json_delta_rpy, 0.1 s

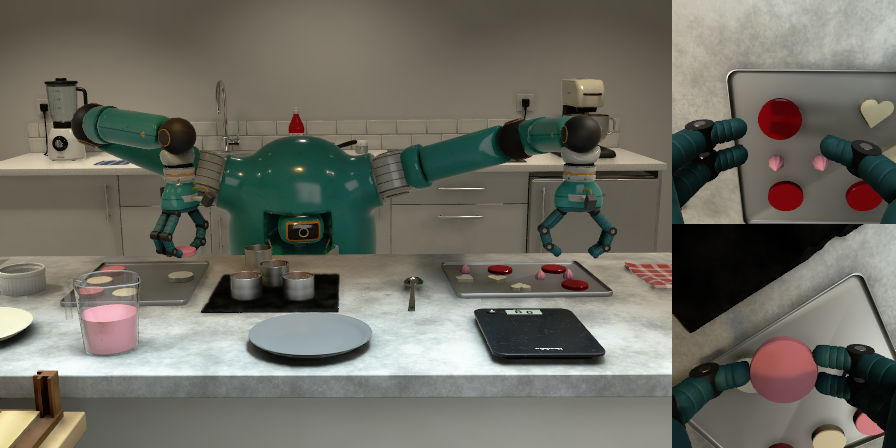R 499 -204 74, 0 0 -100, 88 -47 0, 44, tips 0 -33 130, 12 28 130, -12 30 130. L 517 566 73, 1 0 -100, -2 -100 0, 54, tips 0 36 133, 12 -35 134, -12 -35 134. Base. Camera 2003 127 448, -98 -2 -21, -2 100 -1

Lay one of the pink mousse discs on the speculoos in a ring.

{"right": {"position": {"x": 6.1, "y": 23.8, "z": 0.2}, "grip": 0.33}}
